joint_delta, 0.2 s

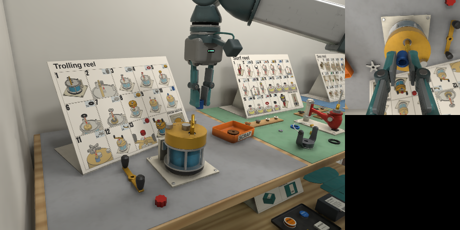R joints 47 105 137 137 0 -106 42, 528 -521 201, 0 0 -100, 100 0 0, 17. Torso joints 566. Base. Camera 846 -104 336, -48 -82 -32, -87 50 3

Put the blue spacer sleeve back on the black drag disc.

R500495506506500506504493
